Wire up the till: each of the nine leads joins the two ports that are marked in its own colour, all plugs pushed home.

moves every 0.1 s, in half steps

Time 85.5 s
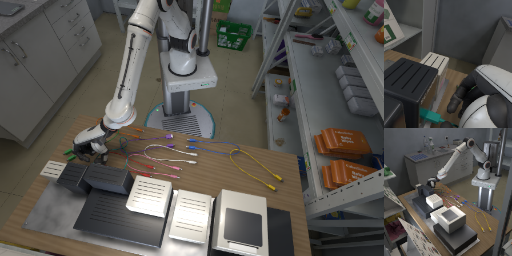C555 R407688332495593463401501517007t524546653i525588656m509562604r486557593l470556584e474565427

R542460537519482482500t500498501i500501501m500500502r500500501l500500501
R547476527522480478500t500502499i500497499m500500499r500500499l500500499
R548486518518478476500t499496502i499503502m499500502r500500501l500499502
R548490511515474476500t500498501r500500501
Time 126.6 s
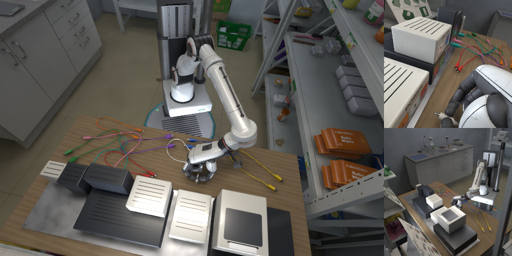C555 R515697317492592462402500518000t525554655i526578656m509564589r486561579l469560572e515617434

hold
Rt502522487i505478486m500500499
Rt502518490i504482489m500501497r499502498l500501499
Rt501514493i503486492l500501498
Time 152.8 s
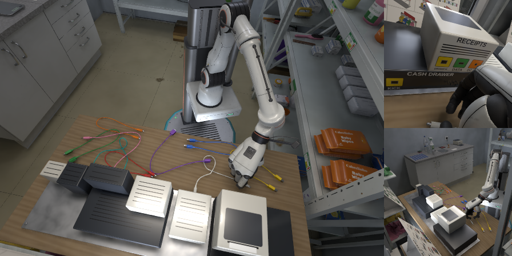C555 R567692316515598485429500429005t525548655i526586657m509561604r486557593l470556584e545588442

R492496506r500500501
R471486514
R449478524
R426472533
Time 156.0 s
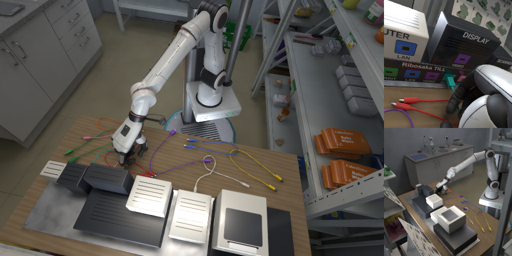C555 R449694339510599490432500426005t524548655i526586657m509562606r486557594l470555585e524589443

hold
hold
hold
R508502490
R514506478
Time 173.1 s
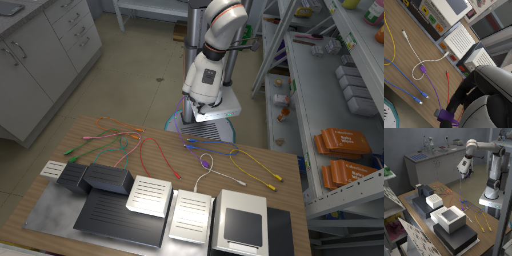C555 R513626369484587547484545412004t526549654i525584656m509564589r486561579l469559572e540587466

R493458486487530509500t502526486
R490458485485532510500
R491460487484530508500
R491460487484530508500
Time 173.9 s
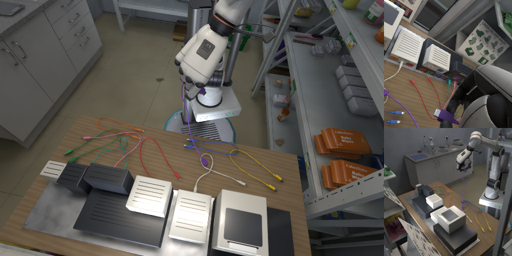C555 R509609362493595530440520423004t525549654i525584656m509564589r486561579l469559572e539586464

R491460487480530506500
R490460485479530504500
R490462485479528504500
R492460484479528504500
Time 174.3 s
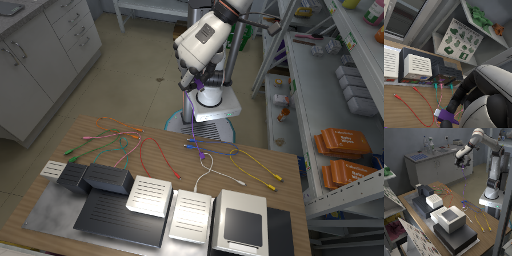C555 R508601358495599516423506436004t525549654i525584656m509564589r486561579l469559572e539586463

R493460486479528504500
R494460484478528503500
R496462483478528503500
R495460482476528504500
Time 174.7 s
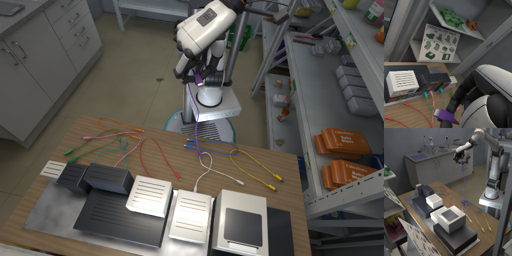C555 R506592353494600500411494454004t525549654i525584656m509564589r486561579l469559572e539586460

R497460481477526501500
R497458481477526501500
R498458479475524502500
R501460480474524501500
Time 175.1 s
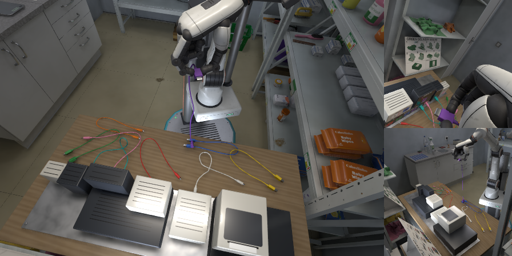C555 R506583348491598482405486474004t525549654i525584656m509564589r486561579l469559572e539586457

R503460476471524500500
R507460474471522500500
R508460473473522499500
R513460469473522499500
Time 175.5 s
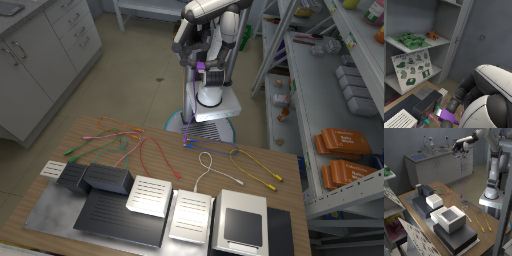C555 R507574341486592464402483494004t525549654i525584656m509564589r486561579l469559572e539587452

R522464464471520500500
R530468463468518499500
R544474458467518498500
R561486454467518498500
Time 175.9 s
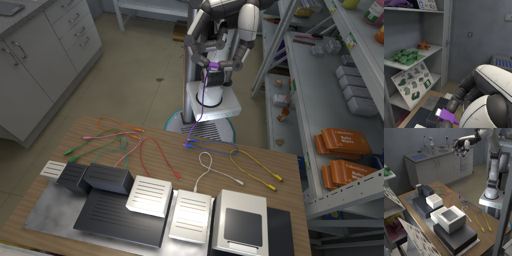C555 R515567331480582446402484513004t525549654i525584656m509564589r486561579l469559572e542588445

R575496450468516499500
R583502447468514499500
R575502454471510500500
R558502464477508498500
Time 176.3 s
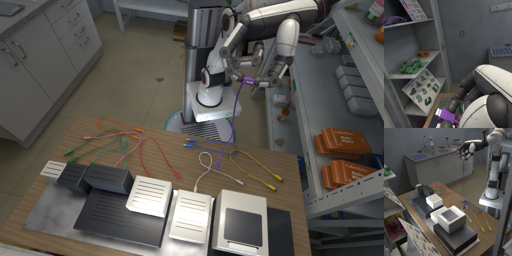C555 R532566320473568431404488525004t525549654i525584656m509564589r486561579l469559572e547589438

R533500481486504497500
R512500492
hold
hold
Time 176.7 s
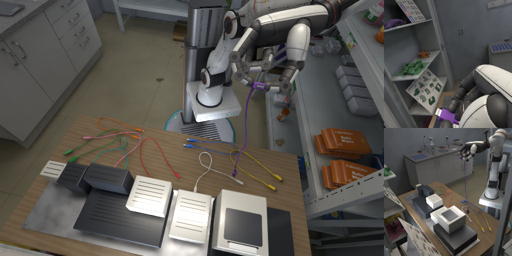C555 R535566317473565429404490527004t525549654i525584656m509564589r486561579l469559572e549590435

hold
hold
hold
R497498502
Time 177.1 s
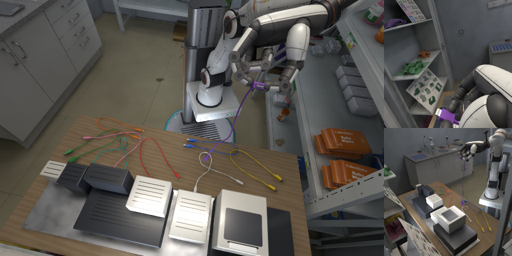C555 R535566317474565429404490527004t525549654i525584656m509564589r486561579l469559572e549590435

hold
hold
hold
hold
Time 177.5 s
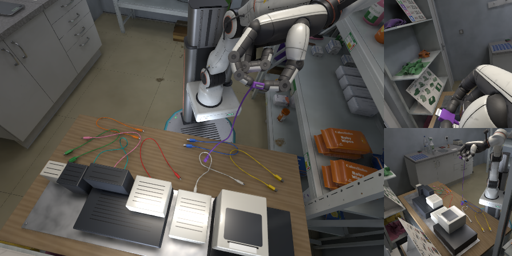C555 R534566317474565429404490527004t525549654i525584656m509564589r486561579l469559572e549590435

hold
R498526504
R495554503
R482574505503500501500
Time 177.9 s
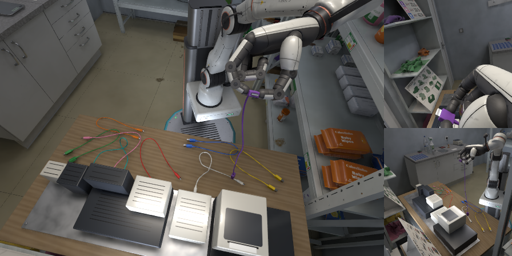C555 R534574318474565429404490527004t525549654i525584656m509564589r486561579l469559572e547589440

R465584509504500499500
R453588512506500498500
R444588513508500497500
R441584513509502499500
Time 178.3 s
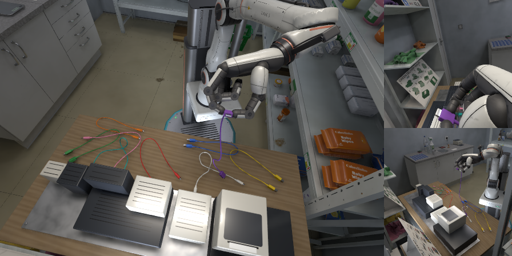C555 R524594320475568432404490526004t525549654i525584656m509564589r486561579l469559572e541587451

R440582514509502499500
R441580516511500498500
R440580514511500498500
R437582513512502499500
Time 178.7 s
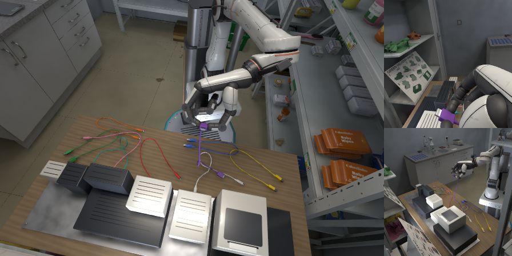C555 R511612323475573436404489525004t525549654i525584656m509564589r486561579l469559572e539586459

R437580513512502499500
R437580513513500498500
R437578513512500497500
R437578513511502498500t503525488i505475484
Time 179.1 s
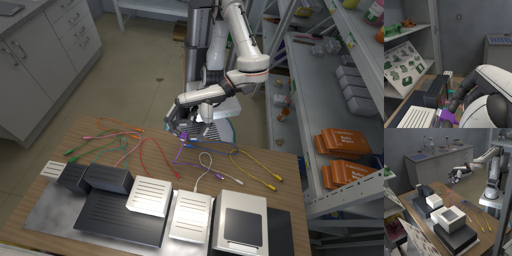C555 R498630326477579442403489524004t525549654i525584656m509564589r486561579l469559572e538586462

R435580515512502499500
R436580512512502499500
R436578512512500499500
R436578512512500499500
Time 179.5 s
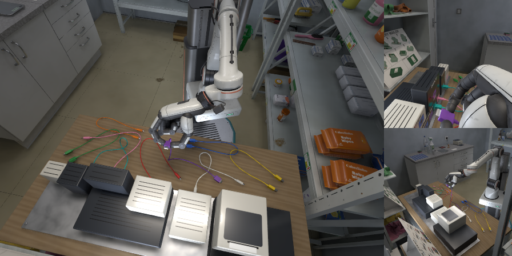C555 R484648329478583449403489523004t525549654i527584656m509564589r486561579l469559572e539586461

R436576512510502501500
R437580511510502501500
R437580511510500501500
R436580509510500501500
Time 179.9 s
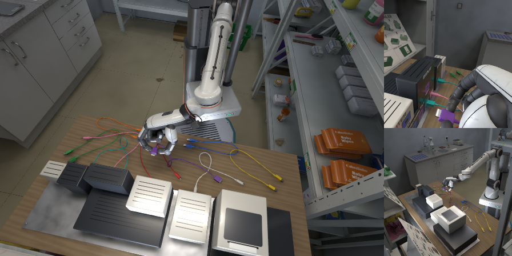C555 R471666332479587455403488522004t524549654i527584656m509564589r486561579l469559572e538586455

R435580507510502501500
R437582506510502501500
R437584503507500500500
R440582497506500501500
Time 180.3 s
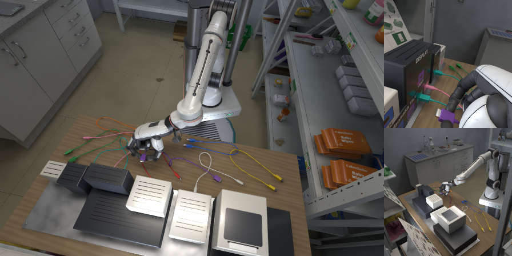C555 R459683333480590460403488522004t524549654i527584656m509564589r486561579l469559572e534588445

R447578490506500501500
R467560479
R482538473
R494516480t505525488
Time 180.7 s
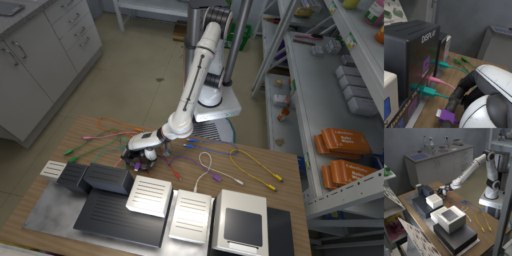C555 R451697330481591463403488521004t524549654i527584656m509564589r486561579l469559572e529591434

R500504493
Rt505524489i503476486
Rt504520491i502480488m500501498r500501498l500501499
Rt503515494i501484491m500501497l500501498
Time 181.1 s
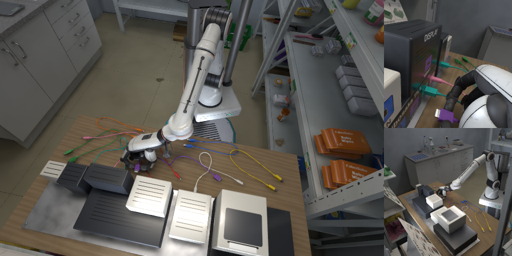C555 R451697329480591463403488521003t524549654i535583655m509564588r486561578l468560571e528591433

Rt503511496i497487493r499502498
R500496500m501500500r499501500l501500500
R502496499t504512495i501489495m500500502
hold
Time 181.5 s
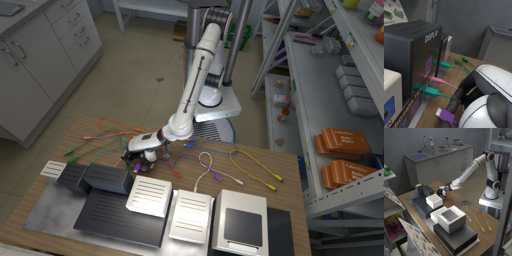C555 R451697328480591463403487521006t526547655i526583655m509565588r485562578l468560571e529591433

hold
Rm500499501r500499501l501499501
hold
R506498506500502500500
R515498512501504497500
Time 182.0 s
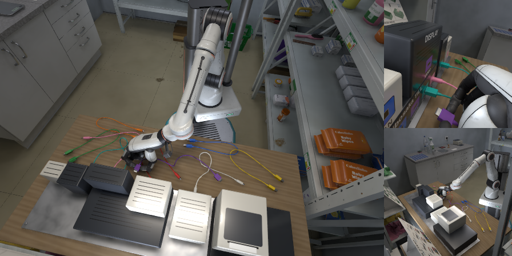C555 R451697328480591463403487522005t526547655i526583655m509564589r485561579l469560572e529591433

R526498521499504496500
R533498528500506493500
R537500530499506491500
R539502529499506491500t502514493i502488494
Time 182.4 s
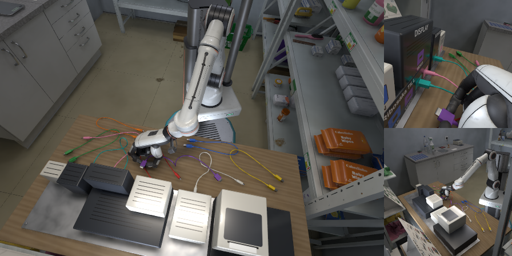C555 R458697334482591463404492526005t526547655i526583655m509564589r485561579l469560572e531589437

R536510529499506491500t502517492i503486493
R530522523499506491500t502520490i503483491
R519528514499506491500t503522489i504481489
R509526506500504493500i504481490
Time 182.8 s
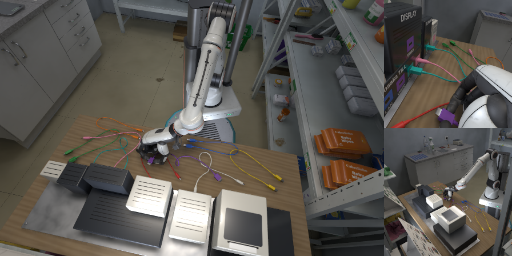C555 R465701338486592462405498531004t526548655i526583655m509564589r485561579l469560572e533589440

R502518503t502517493i503485493m500501498r500501498l500501499
Rt502512495i500488494
R500500500502500499500i499489495m500500499r500501499
Rt502512495m500500501l501499501
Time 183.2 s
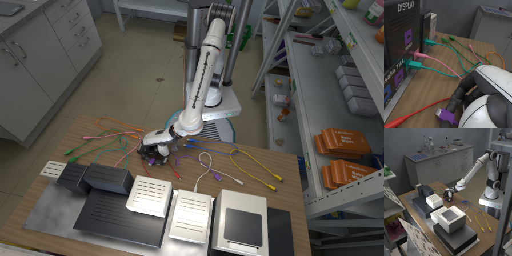C555 R465703339487592463405500531005t526548655i526584655m509565587r486562578l468561571e532589439

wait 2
Rr500499501
hold
Rt501506498i501494498
Rt500501500i500499500r500501499
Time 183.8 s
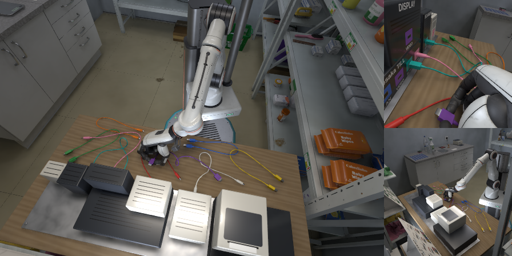C555 R465703338488592463405500531006t526547655i525584656m509565588r486561579l469559572e532589438

Rt500499500i500501500
Rt500499499i500501499
Rt500498499i500502499
Rt500497500
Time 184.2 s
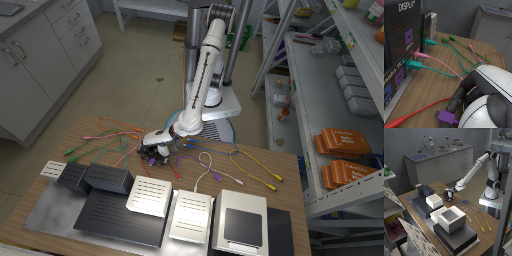C555 R465703338488592463405500531009t526545655i525586656m509565588r486562579l469559572e532589438

Rt499493500i499507500m500498506r500497504l501498504
Rt499495500m500499508r500498504
Rt499498500m500499508r500497509l501497508
Rm500500509r500499505l500499505
